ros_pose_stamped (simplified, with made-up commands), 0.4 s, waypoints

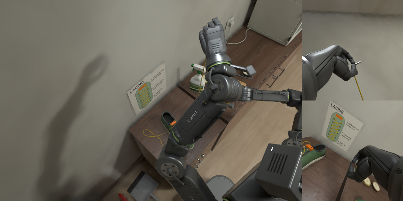R 525 -233 249, 23 26 -94, 95 15 28, 5, tips 14 27 90, 15 52 91, 5 37 62, -8 33 55, -18 33 50. L 495 -76 874, 70 -60 -39, -44 6 -89, 0, tips 15 -32 91, 16 -43 92, 5 -37 57, -8 -34 51, -18 -34 45. Base. Camera 193 322 1295, 46 -22 -86, -59 -80 -10
right_pose: {position: {x: 0.5251, y: -0.2330, z: 0.2490}, orientation: {x: 0.628, y: 0.758, z: 0.177, w: 0.006}}
right_gripper: {position: 0.0051}
right_thumb: {thumb_x: 0.0144, thumb_y: 0.0267, thumb_z: 0.0898}
right_index: {index_x: 0.0149, index_y: 0.0523, index_z: 0.0911}
right_middle: {middle_x: 0.0052, middle_y: 0.0366, middle_z: 0.0617}
right_ring: {ring_x: -0.0084, ring_y: 0.0334, ring_z: 0.0551}
right_little: {little_x: -0.0178, little_y: 0.0331, little_z: 0.0498}
left_pose: {position: {x: 0.4947, y: -0.0764, z: 0.8741}, orientation: {x: -0.440, y: 0.707, z: -0.528, w: 0.169}}
left_gripper: {position: 0.0000}
left_thumb: {thumb_x: 0.0147, thumb_y: -0.0316, thumb_z: 0.0907}
left_index: {index_x: 0.0165, index_y: -0.0433, index_z: 0.0919}
left_middle: {middle_x: 0.0054, middle_y: -0.0366, middle_z: 0.0565}
left_ring: {ring_x: -0.0081, ring_y: -0.0345, ring_z: 0.0507}
left_little: {little_x: -0.0179, little_y: -0.0338, little_z: 0.0453}
base: {forward: 0.0000, left: 0.0000, turn_left: 0.000}

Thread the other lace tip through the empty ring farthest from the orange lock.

right_pose: {position: {x: 0.4840, y: -0.1668, z: 0.2003}, orientation: {x: 0.592, y: 0.767, z: 0.236, w: -0.072}}
right_gripper: {position: 0.0041}
right_thumb: {thumb_x: 0.0145, thumb_y: 0.0266, thumb_z: 0.0898}
right_index: {index_x: 0.0148, index_y: 0.0512, index_z: 0.0913}
right_middle: {middle_x: 0.0052, middle_y: 0.0367, middle_z: 0.0623}
right_ring: {ring_x: -0.0085, ring_y: 0.0334, ring_z: 0.0558}
right_little: {little_x: -0.0179, little_y: 0.0332, little_z: 0.0492}
left_pose: {position: {x: 0.4852, y: -0.0781, z: 0.9709}, orientation: {x: -0.440, y: 0.643, z: -0.563, w: 0.278}}
left_thumb: {thumb_x: 0.0155, thumb_y: -0.0352, thumb_z: 0.0887}
left_index: {index_x: 0.0165, index_y: -0.0393, index_z: 0.0899}
left_middle: {middle_x: 0.0054, middle_y: -0.0366, middle_z: 0.0561}
left_ring: {ring_x: -0.0082, ring_y: -0.0345, ring_z: 0.0508}
left_little: {little_x: -0.0177, little_y: -0.0341, little_z: 0.0450}
base: {forward: 0.0000, left: 0.0001, turn_left: 0.000}
